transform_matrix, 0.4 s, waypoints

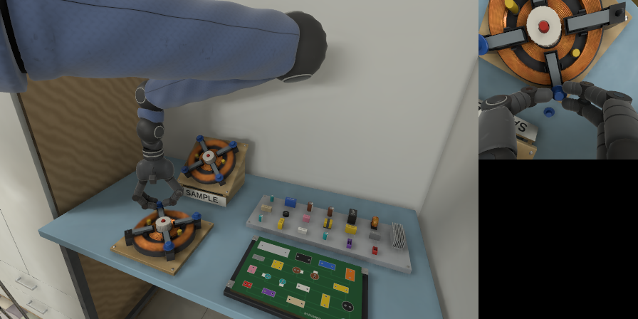R 572 -83 53, 0 1 -100, -64 77 1, 15, tips 0 -21 158, 15 16 159, -15 17 159. Base. Camera 87 -697 583, 76 48 -44, 54 -84 1
matrix: -0.769 -0.640 -0.005 0.572 -0.640 0.769 0.010 -0.083 -0.003 0.011 -1.000 0.053; gripper: 0.015; thumb: 0.000 -0.021 0.158; index: 0.015 0.016 0.159; middle: -0.015 0.017 0.159
base: 0.000 0.000 0.000

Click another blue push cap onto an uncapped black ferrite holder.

matrix: -0.769 -0.639 -0.004 0.570 -0.639 0.769 0.017 -0.083 -0.008 0.016 -1.000 0.056; gripper: 0.000; thumb: 0.000 -0.018 0.158; index: 0.015 0.014 0.159; middle: -0.015 0.013 0.158
